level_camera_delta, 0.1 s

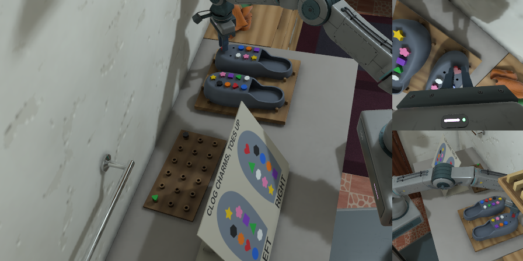R 1 1161 1333, 0 100 0, -38 0 93, 17. Base. Camera 1272, -6 77 63, 100 8 0

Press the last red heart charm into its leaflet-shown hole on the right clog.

R500515500500500500492
